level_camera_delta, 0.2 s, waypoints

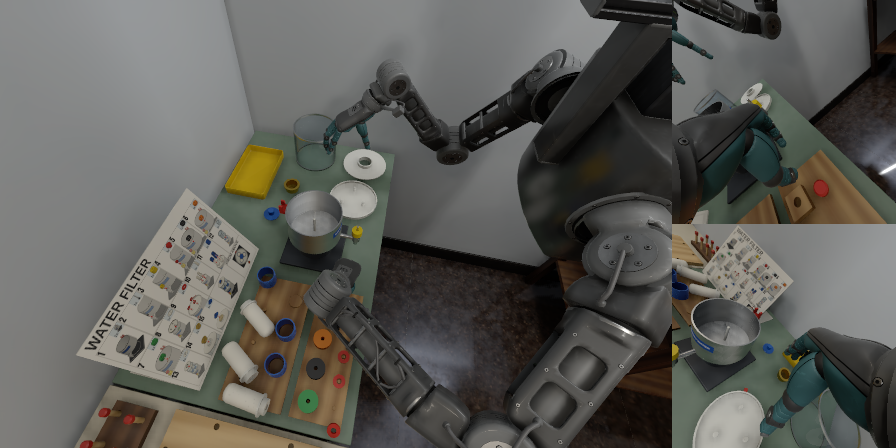R 57 605 691, 0 100 -1, -99 0 -16, 96, tips 15 -12 123, 21 106 124, 4 106 125, -13 107 122. L 59 761 319, 2 100 2, -38 3 -93, 23, tips 15 -21 124, 15 -73 125, 6 -44 74, -10 -40 66. Base. Camera 1638, 3 82 57, 100 -3 0

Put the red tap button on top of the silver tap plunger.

R500500500500500500500t500500500r500500500 L495532473498487501499t500500500i500500500m500501500r500500500
